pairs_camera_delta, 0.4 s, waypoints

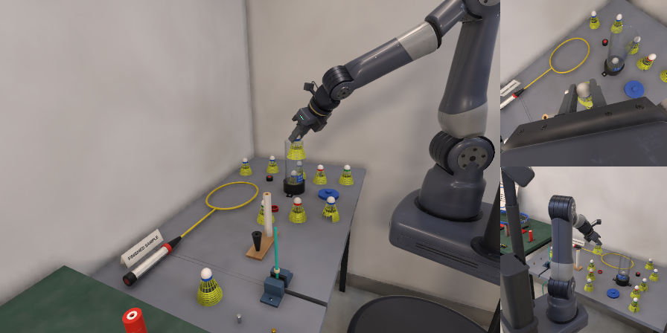R 149 -96 885, -37 55 75, 76 -28 58, 25. Base. Camera 526, -6 -93 -36

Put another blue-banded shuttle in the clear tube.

position x=+11 y=-93 z=+115 rotation rx=+1.6 ry=+11.1 rz=+4.3 grip=-6 | base forward=+0 left=+0 turn_left=+0.0
